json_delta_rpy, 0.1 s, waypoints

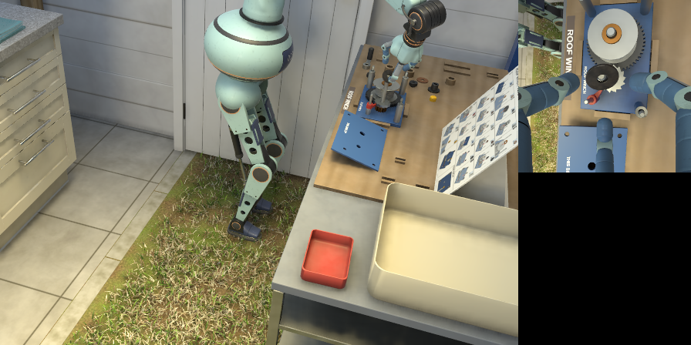R 478 -314 1026, -19 48 -85, 82 -40 -41, 55, tips 0 -35 147, 31 17 147, -31 18 147. Base. Camera 460 -1946 1755, -18 79 -59, 96 27 8

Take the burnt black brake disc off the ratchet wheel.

{"arm": {"position": {"x": -4.1, "y": 14.4, "z": -25.0}, "rotation": {"roll": 6.5, "pitch": 2.9, "yaw": 0.2}, "grip": 0.38, "thumb": {"thumb_x": 0.0, "thumb_y": 0.8, "thumb_z": 0.1}, "index": {"index_x": -0.5, "index_y": -0.1, "index_z": 0.4}, "middle": {"middle_x": 0.4, "middle_y": -0.1, "middle_z": 0.3}}, "base": {"forward": 0.3, "left": 0.0, "turn_left": 0.0}}
